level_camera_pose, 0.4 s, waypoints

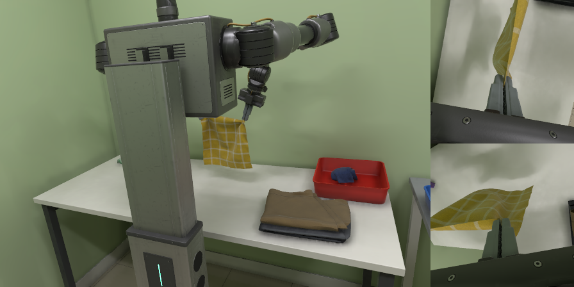R 113 301 1321, -33 93 15, 84 36 -40, 2. L -92 303 1417, 33 93 -15, -42 0 -91, 2. Base. Camera 636, -2 30 95, 100 8 0
R528575580467593515584536460002 L477576604533593485458500409002 B500500500

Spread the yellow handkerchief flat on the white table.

R522580566462591518582542462004 L470581591539590482458500409000
